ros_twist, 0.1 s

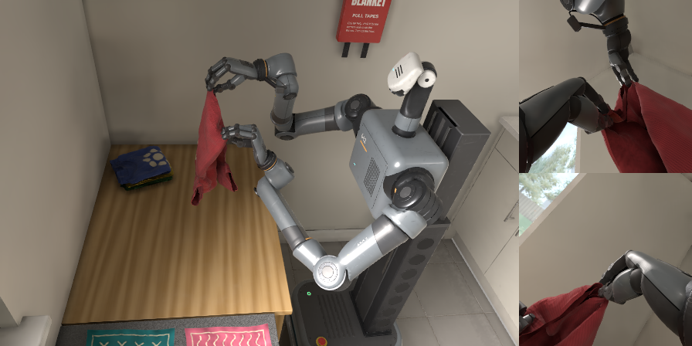R 594 -163 568, 75 10 -65, 64 8 76, 0, tips 17 41 124, 24 57 124, 6 56 125, -13 50 121. L 559 -81 469, 97 -17 14, 14 -2 -99, 0, tips 15 -36 124, 24 -49 124, 6 -48 125, -13 -48 121. Base. Camera 650 900 1156, -15 -75 -65, -99 14 8

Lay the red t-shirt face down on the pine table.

right_twist: {linear: {x: 0.002, y: -0.003, z: -0.009}, angular: {x: 0.00, y: 0.01, z: 0.11}}
right_gripper: {position: 0.000}
right_thumb: {thumb_x: 0.000, thumb_y: 0.000, thumb_z: 0.000}
right_index: {index_x: 0.000, index_y: 0.000, index_z: 0.000}
right_middle: {middle_x: 0.000, middle_y: 0.000, middle_z: 0.000}
right_ring: {ring_x: 0.000, ring_y: 0.000, ring_z: 0.000}
left_twist: {linear: {x: 0.023, y: 0.060, z: 0.047}, angular: {x: 0.10, y: 0.40, z: -0.26}}
left_gripper: {position: 0.000}
left_thumb: {thumb_x: 0.000, thumb_y: 0.000, thumb_z: 0.000}
left_index: {index_x: 0.000, index_y: 0.000, index_z: 0.000}
left_middle: {middle_x: 0.000, middle_y: 0.000, middle_z: 0.000}
left_ring: {ring_x: 0.000, ring_y: 0.000, ring_z: 0.000}
cmd_vel: {linear: {x: 0.000, y: 0.000}, angular: {z: 0.00}}
